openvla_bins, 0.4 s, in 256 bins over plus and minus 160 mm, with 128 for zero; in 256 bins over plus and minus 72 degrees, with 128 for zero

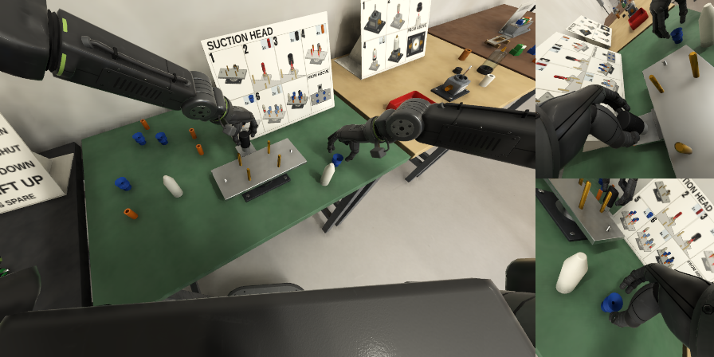R 215 -75 594, 0 54 84, -72 -58 37, 41, tips 13 12 104, 20 66 106, 5 67 105, -8 34 55, -18 33 50. L -67 -119 576, 0 55 84, -67 62 -41, 37, tips 13 -15 104, 20 -64 105, 5 -64 105, -9 -34 56, -18 -33 50. Base. Camera 507, 0 -55 -84

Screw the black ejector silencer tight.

128 128 128 128 128 128 131 128 128 128 128 128 128 128 128 128 128 128 128 128 128 128 129 128 128 128 98 81 111 127 126 128 128 130 128 128 130 128 128 128 128 128 128 128 128 128 128
